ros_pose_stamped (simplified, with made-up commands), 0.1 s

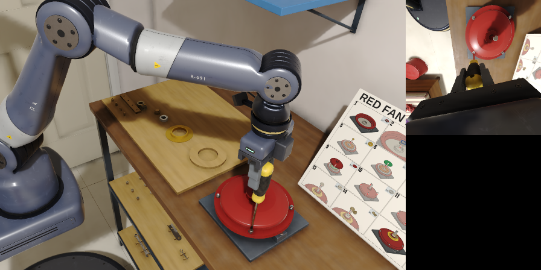R 442 -401 219, 0 1 -100, 96 27 0, 31. Base. Camera 52 -738 715, 46 63 -62, 82 -57 3
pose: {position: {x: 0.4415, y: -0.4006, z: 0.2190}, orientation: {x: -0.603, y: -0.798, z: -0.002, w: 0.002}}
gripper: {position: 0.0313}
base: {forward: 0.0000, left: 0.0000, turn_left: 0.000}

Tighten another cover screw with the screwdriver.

pose: {position: {x: 0.4408, y: -0.4010, z: 0.2132}, orientation: {x: -0.529, y: -0.849, z: -0.005, w: 0.002}}
gripper: {position: 0.0218}
base: {forward: 0.0000, left: -0.0002, turn_left: 0.000}
